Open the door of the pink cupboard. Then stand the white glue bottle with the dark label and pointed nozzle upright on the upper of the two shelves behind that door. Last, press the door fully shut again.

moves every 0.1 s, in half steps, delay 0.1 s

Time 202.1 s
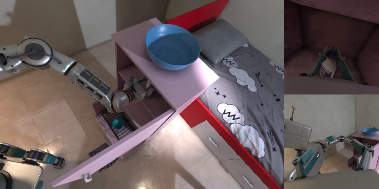C562 R405547180490507599599502510144e391623099 L538661358572518567568500427027e421610340

L500506500
hold
hold
L500500500500500500500
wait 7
L500500500500500500530
hold
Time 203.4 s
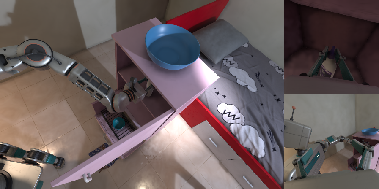C562 R405547180490507599599502510144e391623099 L538661358572517567568500427027e421610339

hold
hold
hold
hold
L497500496
L483502485
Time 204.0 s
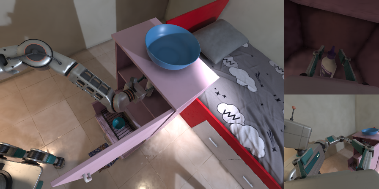C562 R405547180490507599599502510144e391623099 L538661358572517567568501427057e421610339

L466502470498500499500
L449500453
L438494444
L433492437
L432492438
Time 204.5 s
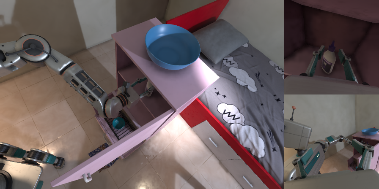C562 R405547180490507599599502510144e391623099 L529661350572518567568500427057e418610343

L441492447e492496512
L455494460
L474496476
hold
hold
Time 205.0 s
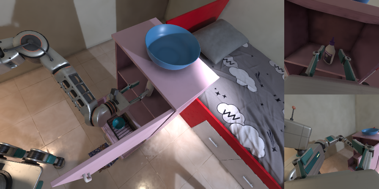C562 R405547180490507599599502510144e391623099 L519660341572518567568500427057e416609346

hold
L488488479494500508500
L474474457490502517500
L468446429484504524500
L469426416483504525460
L474408410482506524460e506444492
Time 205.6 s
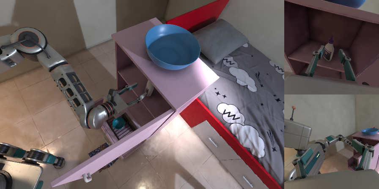C562 R405547180490507599599502510144e391623099 L515656335571526565567501426057e415606348

L477400409483506525460e510438485
L477396409482508524500e509436482
Re498500499 L476394411482510524460e508436479
L475396408482510524500
L475402404482512524500
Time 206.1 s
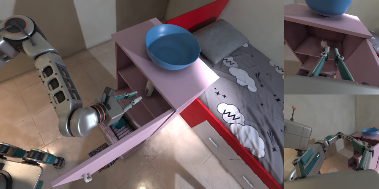C562 R405547180490507599599502510144e392623099 L510635316568547557563503422017e416594346

L477412396482512524500
L480422388481514526500
L481438378482514529500
L485452371482516529500
L488476363482516529500
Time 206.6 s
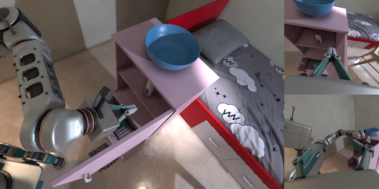C562 R405547180490507599599502510144e391623099 L506617293562566543555503416000e420581336

L493496363482514529500
L495522371481514531500
L504546386480514533500
L517570428483510527500
L530588470485508517500
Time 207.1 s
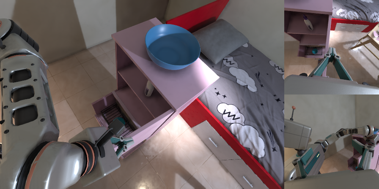C562 R405547180490507599599502510144e391623099 L504616267550582528546502411000e427577317

L538596505491504509500
L535592524
L516566536498500499500e497532534
L492540549499496497500e488516552
L465514568503488495500
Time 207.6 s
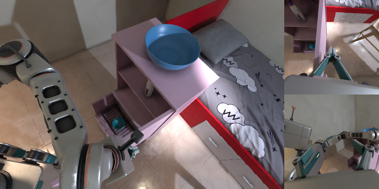C562 R405547180490507599599502510144e391623099 L510636264541589520542500409000e430588315

L449506584503476493500
L442504603507466490500
L444502613508462488500
L454500622508460488500
L467500628509458491500
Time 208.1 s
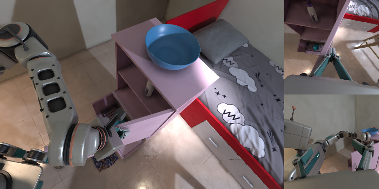C562 R405547180490507599599502510144e392623099 L501638282543585529557500418000e424587331

L481500631509458491500
L497500632511458492500
L514500633512458493500
L528500631512458493500
L541502626512458493500
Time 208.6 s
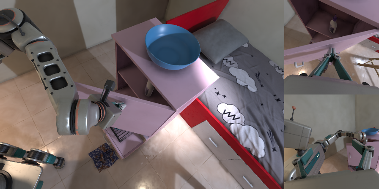C562 R405547180490507599599502510144e392623099 L497638309537580548579500439000e418586342

L548502616512460493500
L551502598512466494500
L548500576509472495500
L540500555508478497500
L535500539506484496500
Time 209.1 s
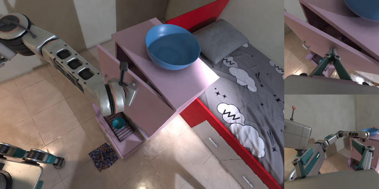C562 R405547180490507599599502510144e392623099 L507638333524574563593500463000e420588338

L527500526505490498500
L520500518504494497500
L516498512503496499500
L512500508501498498500
L509500504
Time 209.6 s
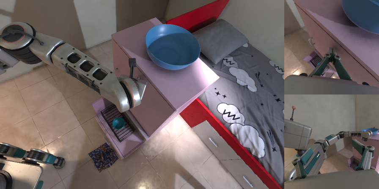C562 R405547180490507599599502510144e392623099 L512638340519571567596500472000e424590332

L506500505501500498500
hold
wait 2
L492490485501500498540e496482500
L473476463501500498540e493474505
L451462432500502500540e491460505
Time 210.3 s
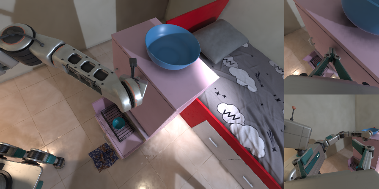C562 R405547180490507599599502510144e391623099 L513637340519571568596500473000e424590331

L434452415500502500540e488450503
L429448408500500500540e487440494
L430452411499498502537
L437458423
L448464437
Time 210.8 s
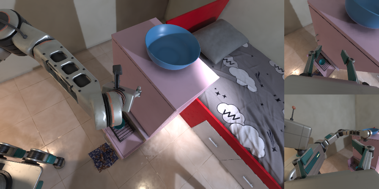C562 R405547180490507599599502510144e391623099 L500628323520571568596499472090e421579332

L467478462
hold
hold
hold
hold
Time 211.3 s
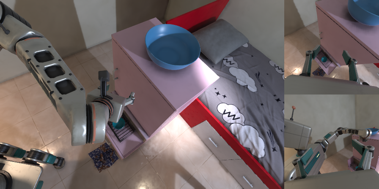C562 R405547180490507599599502510144e391623099 L494624315519571567596500473090e420572329

hold
L500500500
hold
hold
hold
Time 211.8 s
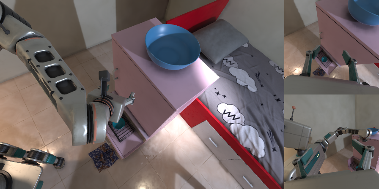C562 R405547180490507599599502510144e391623099 L494624315519571567596500473090e420572329

hold
hold
hold
hold
hold
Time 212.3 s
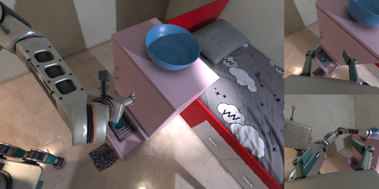C562 R405547180490507599599502510144e391623099 L494624315519571567596500473090e420572329

done
